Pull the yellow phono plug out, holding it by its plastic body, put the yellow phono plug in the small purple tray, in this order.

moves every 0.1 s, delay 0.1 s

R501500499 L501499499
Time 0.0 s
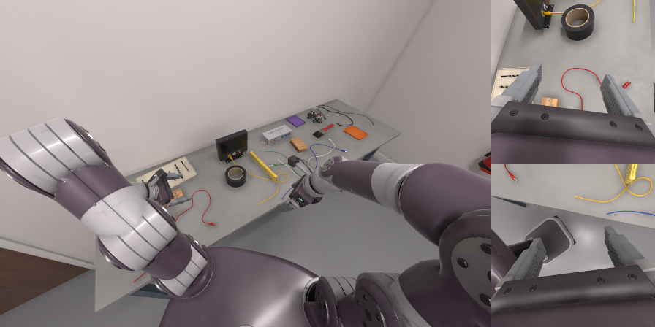C549 R539628321471593525562498579094e554532252 L440642340551566556549531419094e435542289

B501499500
B505495500
R501499500 B511490500
B517485500
B522480500
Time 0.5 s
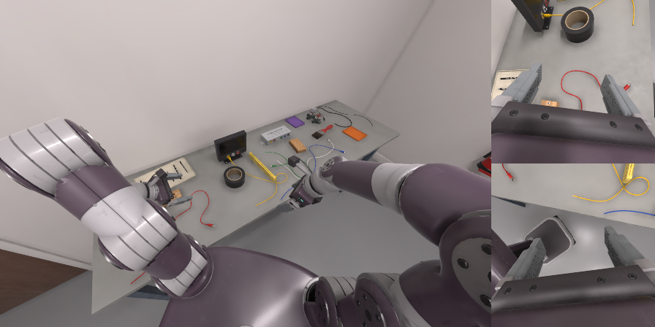C548 R539627321472593525562497579094e555532252 L441642340551565556549531419094e436542290

L502500502 B527476500
B531471500
B535468499
B540464499
B545460500
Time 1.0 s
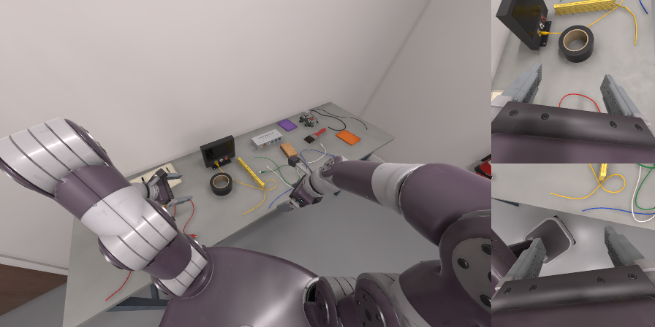C548 R539627321472593525562498579094e555532253 L441642341551565556549531419094e436542290

B547457500
B550454500
B552452499
B554451499
B555450500
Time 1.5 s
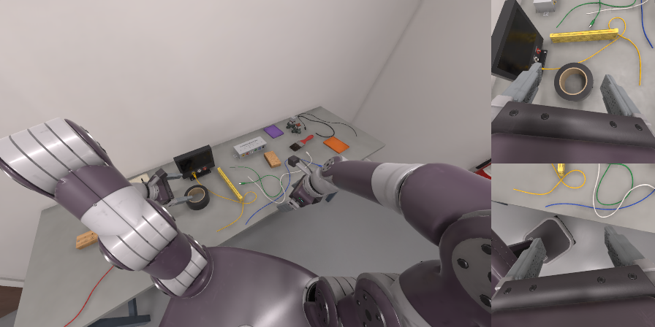C548 R539627321472593525562498579094e551532250 L440642340551566556549531418094e432542287

B555450500
B556449500
B555451499
B554451499
B552452500
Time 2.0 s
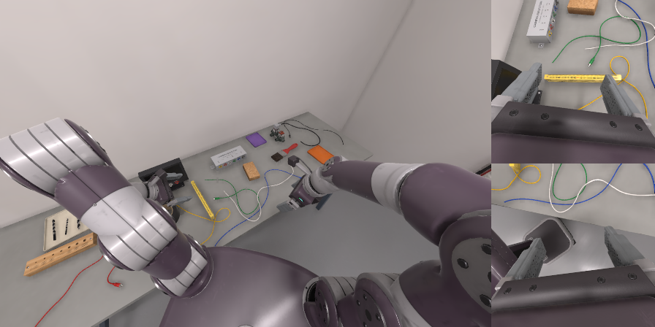C549 R539628321471593525562498579094e554532252 L440642340551566556549531418094e435542289

B549455500
B546458499
B544460499
B540464500
B536468500
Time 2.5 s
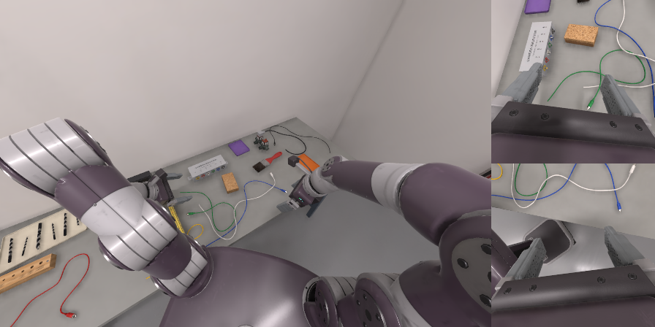C549 R538628321471593525562498579094e554532251 L440642340551566555549531418094e435542289

B531472500
B526476500
B521481500
B516485500
B510490500
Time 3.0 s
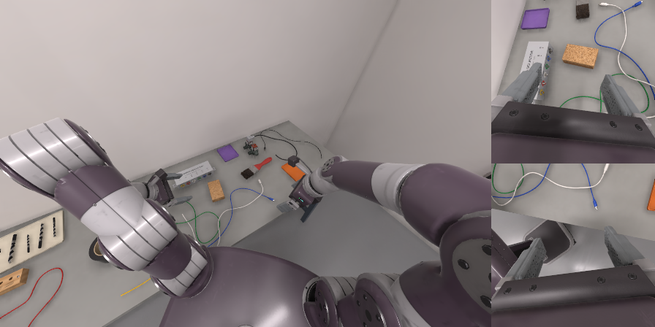C549 R538628321471593525562498579094e554532251 L440642340551566555549531418094e434542289

hold
hold
hold
hold
hold
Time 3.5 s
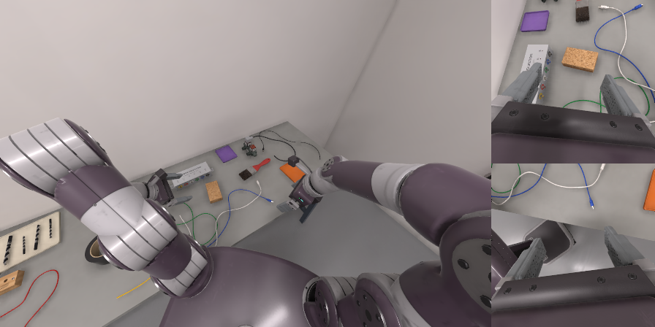C548 R539627321472593525562498579094e555532252 L440642340551566556549531418094e435542290

hold
hold
hold
L486502495498492499500
L471505492497485497500
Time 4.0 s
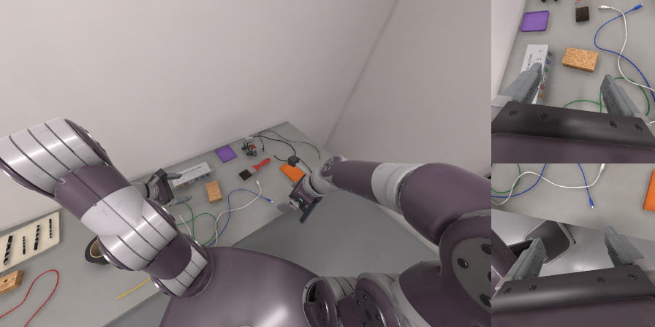C549 R539628321471593525562498579094e554532252 L438643340549566557552530420094e434542289

L464506490496481497500
L464507490496481497500
L464507489496480497500
L464507489496480497500
L464506489495480497500
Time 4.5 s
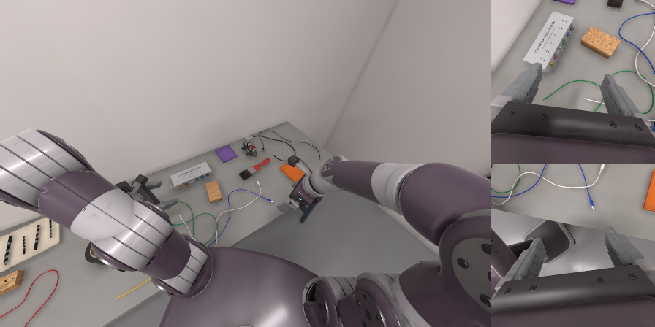C548 R539627321471593525562498579094e554532252 L418647334530568567580519444094e427545284

L464506489495481497500
L464507489495481498500
L464507489496481498500
L464507489496480497500
L463506489496480497500
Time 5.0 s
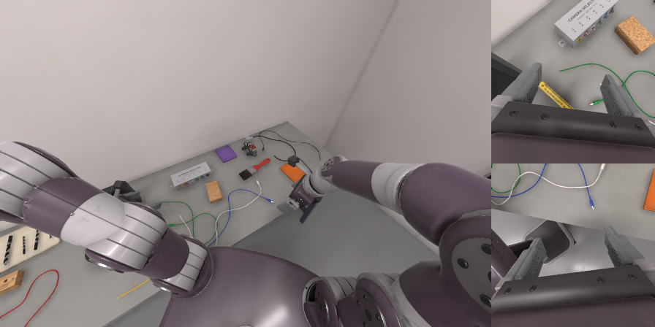C548 R539627321471593525562498579094e554532252 L401650329513572569595512469094e422547281

L463507488495480497500
L464506488495480498460
L464506487496480498460
L464506488496481498460
L465506487495481497470
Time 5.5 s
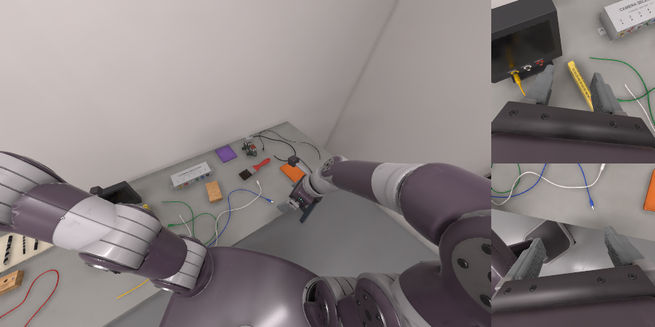C548 R539627321471593525562498579094e554532252 L382654323494577564600505503049e417549279

L465506487495480497500
L464507488496480497500
L465509489496480498500
L466512491496480498500
L468515495496481498500
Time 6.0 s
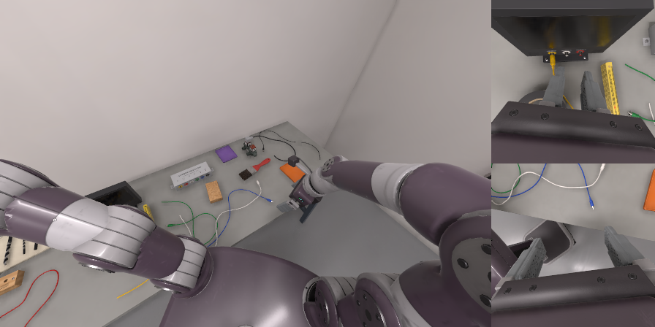C548 R539627321471593525562498579094e555532252 L363660317479582553593500537028e412553279

L473520501496485498500
L480522506497489499500
L489515505499494500500
L497504502500497500500
hold
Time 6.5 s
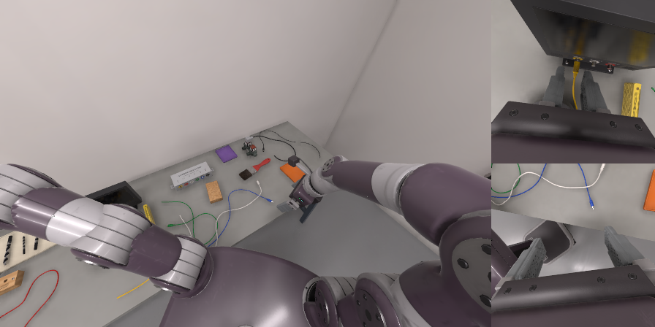C549 R539627321472593525562498579094e555532252 L355668318473585546586499552028e406560283

L501498500
hold
hold
L500508505
L500516509499501500500
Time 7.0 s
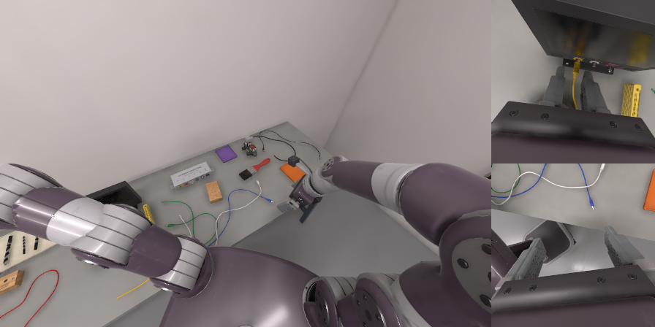C548 R539627321471593525562498579094e555532252 L354669319473585546585500552028e405561284

L499519510
L498516508
L498511506
L499507503
L500502501
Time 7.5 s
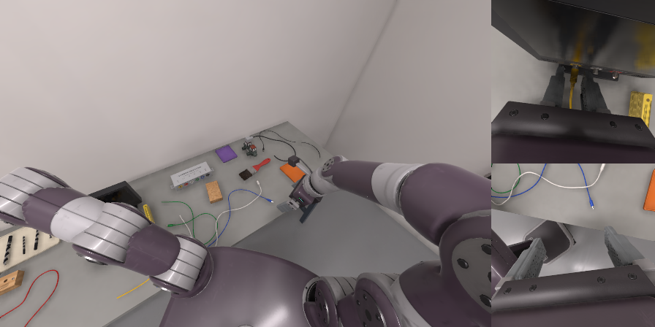C549 R539627321471593525562498579094e555532252 L353678323473585545586500551028e402567287

L501500500
hold
L501499500500500501472
hold
hold
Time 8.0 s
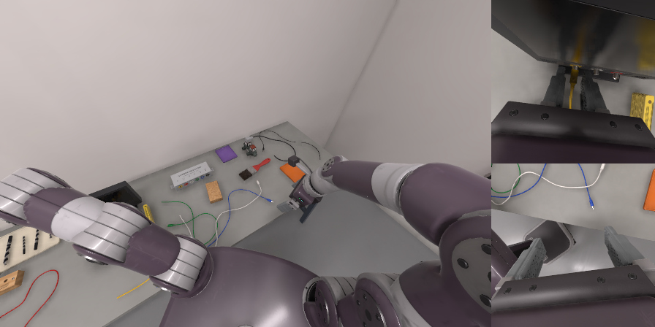C548 R539627321472593525562498579094e555532252 L353678323473585545586501551010e402567287

hold
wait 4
L500497499
hold
hold
hold
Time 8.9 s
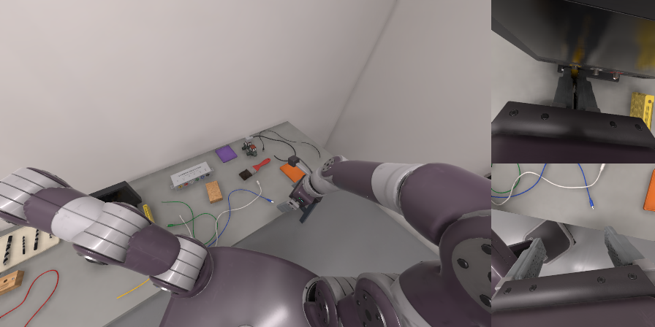C549 R539627321472593525562498579094e555532252 L353678323473585545586501551010e402567287

L502497496
L504497492
L508497487
L510496482
L511491482
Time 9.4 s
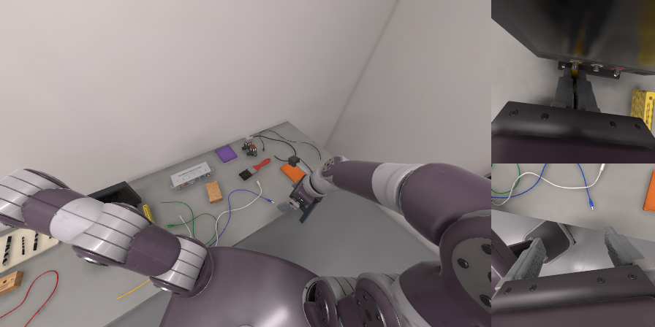C549 R539628321472593525562498579094e555532251 L356677319472585545586501551010e403566284

L508484487
L507471489
L507462490
L506472493
L504489497
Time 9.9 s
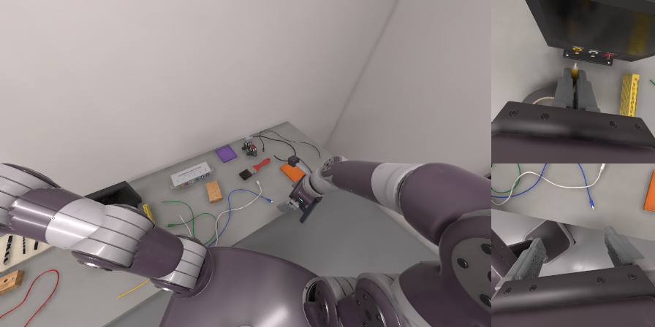C548 R539628321472593525562498579094e554532252 L358664314472585545586501551010e410555280

hold
hold
hold
hold
L502498500
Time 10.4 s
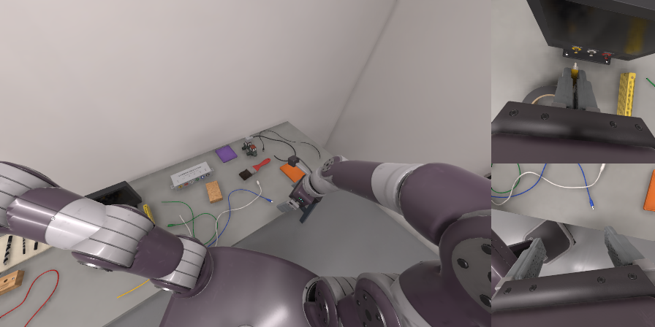C548 R539627321472593525562498579094e555532252 L359664314473585545586501551010e410555280

hold
hold
hold
L513483499500503500500
L525466497500505500500
L533456496500506500500
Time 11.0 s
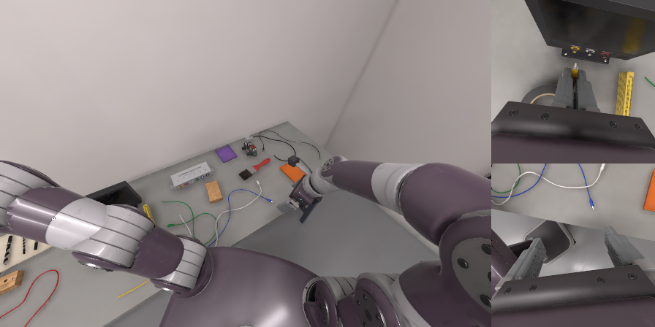C549 R539627321472593525562498579094e555532252 L362659314473585546587501549010e417549279

L536456497500507499500
L540458500499507499500
L543463504499508499500
L547469508499508499500
L551474511500508499500
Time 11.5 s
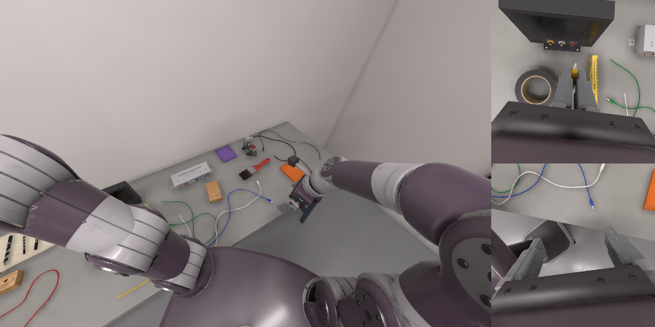C548 R539628321472593525562498579094e554532252 L381638314478585548592502539010e441536275

L553481515500507499500
L554487518499507499500
L554493521499508499500
L554498523500508498500
L552501526501507498500e519502488
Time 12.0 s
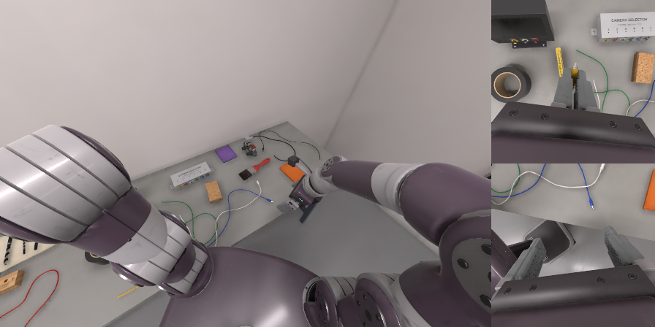C548 R539628321472593525562498579094e554532252 L408631323484586548596502527010e461532270

L550502529501507499500
L548504534500508499500
L544505537500508498500
L540507541500508498500
L536509544501507499500
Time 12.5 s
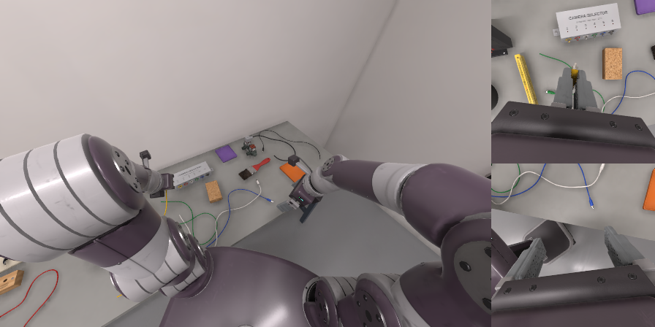C548 R539627321472593525562498579094e554532252 L433634342492587548599502514010e460533273

L531510547501507499500
L528510548501507499500
L525511550500508499500
L523511551500507499500
L522511551501507499500
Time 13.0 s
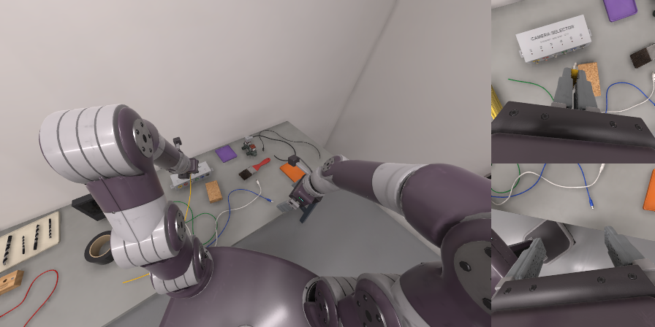C549 R539627321472593525562498579094e554532251 L446642367498588548600501502010e456537296

L522511551501507500500
L523511551501507500500
L523511551501507500500
L523511552501507499500
L523511552501507499500
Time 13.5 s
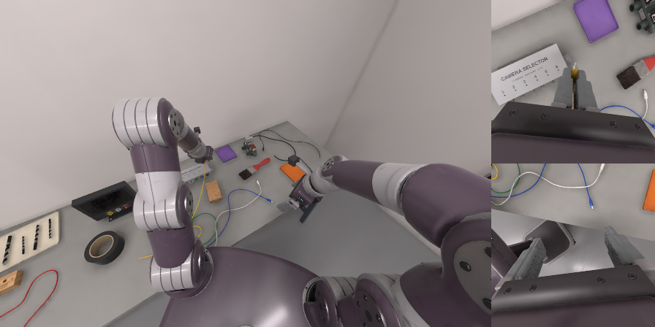C549 R539627321472593525562498579094e554532251 L456649390504588548600501490010e458549318

L523512551501507500500
L522513550501507500500
L522515549501507499500
L521518549501507499500
L520523545501507500500
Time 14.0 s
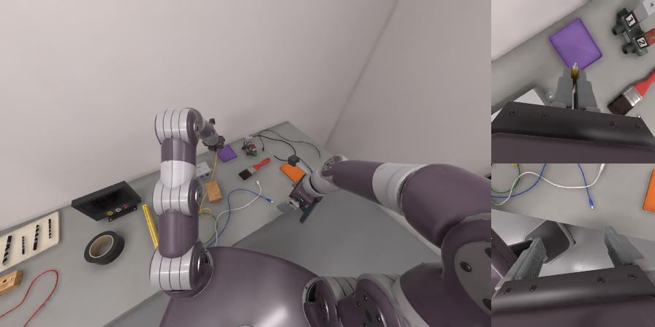C549 R539627321471593525562498579094e554532251 L467659419510588545597500477010e462568335

L518527539501507500500
L515528532501506499500
L511525524501505499500
L506515513
L503505505
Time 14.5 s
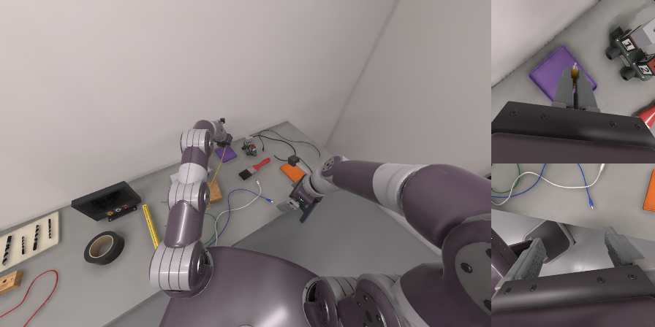C549 R538627320471593525562498579094e554532250 L474672433515589544595500468010e464590345

hold
hold
hold
hold
L499499499
hold
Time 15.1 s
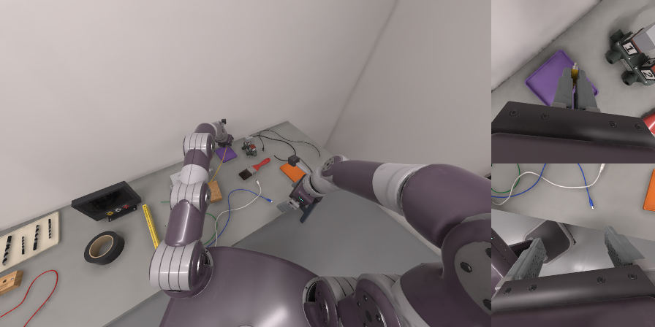C549 R538627321471593525562498579094e554532251 L474672434515588544595500468010e464591346

hold
hold
L495509498
L490519497
L491522496501500500500
L494518496
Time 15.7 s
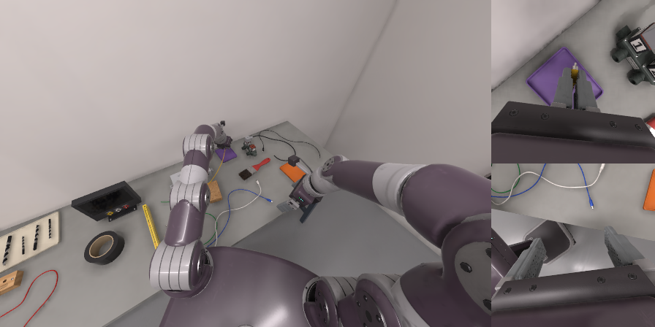C549 R539627321471593525562498579094e554532251 L471679433515588545595500468010e462594346

L497512496
L499507497
hold
hold
hold
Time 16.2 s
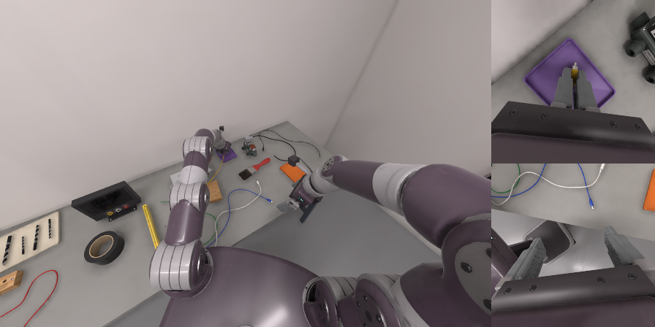C549 R538627321471593525562498579094e554532251 L470683433515588545595500468010e462596347

hold
hold
L500499498
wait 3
L501498499500500500518
hold
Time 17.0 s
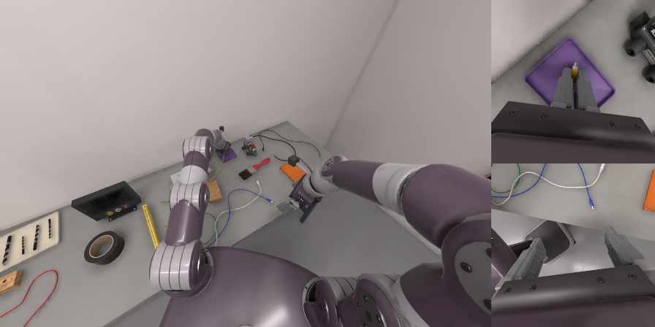C549 R538627321471593525562498579094e554532251 L470683432515588545595500468027e462595347

hold
hold
L499492497
L498480494
L497467491500500500540
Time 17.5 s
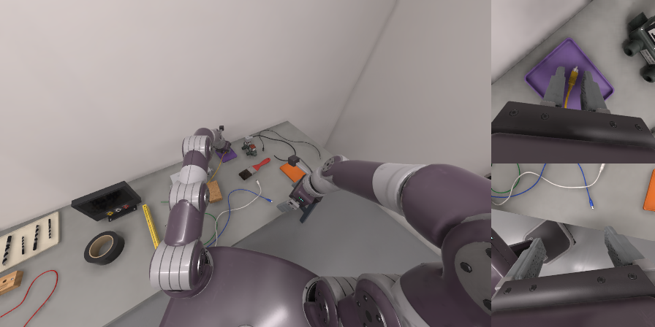C549 R538627320471593525562498579094e554532250 L470679431515588545595500468028e462592346

L497459489500500500540
L497454488500500500540
L497453488500500500540
L498463490499500500540
L499480494499500500540
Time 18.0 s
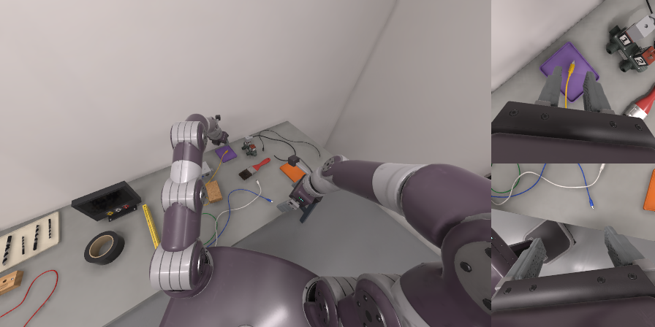C549 R538627321471593525562498579094e554532251 L468657426515588545595500469068e461574339

L500494498499500500528
hold
hold
hold
hold
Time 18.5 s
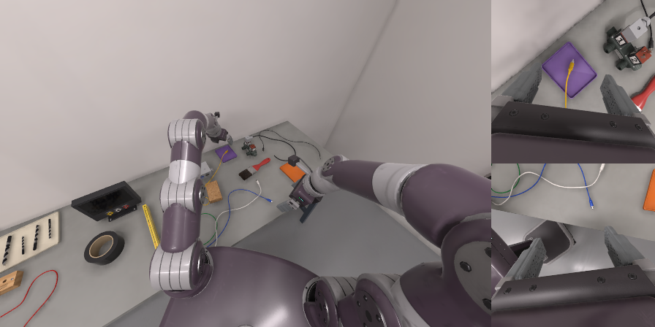C549 R539627321471593525562498579094e554532251 L468657426515588545595500469094e461573338

hold
hold
hold
hold
hold
